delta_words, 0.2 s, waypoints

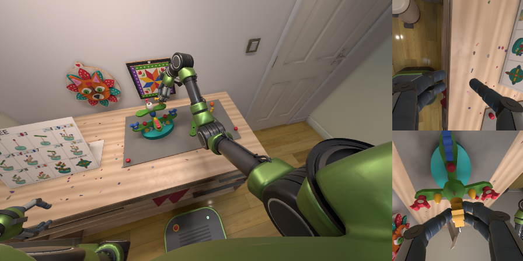R -195 469 573, -47 82 -33, 48 -8 -87, 12, tips 0 -14 146, 12 14 147, -12 15 147. L -578 597 41, -6 97 25, -22 -26 94, 39, tips 0 29 146, 12 -27 146, -12 -27 146. Base. Camera 718, 0 80 60, 100 0 0

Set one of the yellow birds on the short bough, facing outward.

R left 1 down 3 away 1 tipaway 0 close 12t500507498i500496498m500494498 L right 0 tipaway 0 open 1t500500499i500500500m500500500 B500500500
